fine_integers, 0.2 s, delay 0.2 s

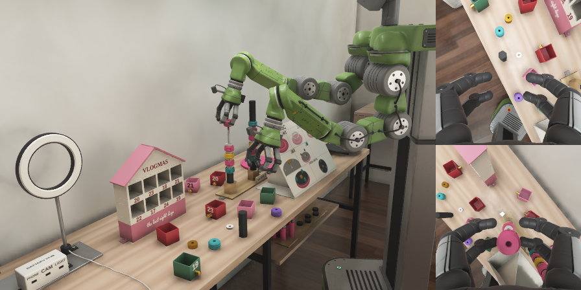R 671 125 310, 32 13 -94, 37 -93 0, 33, tips 18 -25 131, 18 24 130, -18 25 131, -18 -25 130. L 517 400 218, 29 18 -94, 54 -84 0, 52, tips 18 34 133, 18 -33 133, -18 -34 133, -18 34 133. Base. Camera 454 1598 674, 16 -94 -29, -99 -15 -4
67128,12543,31013,-29764,-5735,-5212,3321,1842,-2477,13051,1842,2444,13049,-1842,2520,13056,-1842,-2520,13040,51665,40050,21757,-28788,-8501,-5077,5172,1842,3441,13315,1842,-3332,13269,-1842,-3383,13301,-1842,3396,13328,0,0,0

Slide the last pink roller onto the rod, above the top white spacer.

67119,12545,29495,-29747,-5733,-5254,3334,1842,-2425,13068,1842,2414,13066,-1842,1522,12656,-1842,-1420,12640,51680,40057,21752,-28777,-8495,-5075,5186,1842,3431,13316,1842,-3316,13274,-1842,-3360,13255,-1842,3464,13328,-2,-3,0
